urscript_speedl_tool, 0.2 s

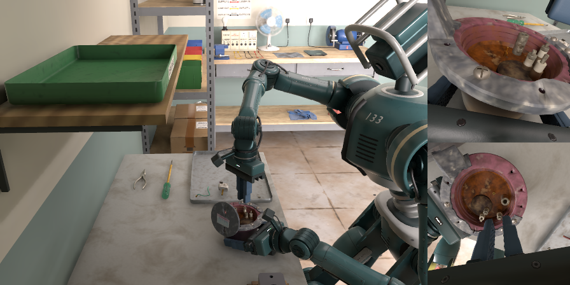R 82 577 957, 1 100 0, -62 1 78, 13. L 70 679 926, -73 29 61, 64 -2 77, 99. Base. Camera 703, 0 39 92, 100 1 0

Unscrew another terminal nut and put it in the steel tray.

speedl(in_tool([0.005, 0.002, 0.086, -0.03, 0.01, -0.04]), a=5) # right
rq_move(224) # right
speedl(in_tool([0.000, 0.000, 0.000, 0.00, 0.00, 0.00]), a=5) # left
rq_move(49) # left
set_base([0.000, 0.000, 0.00])
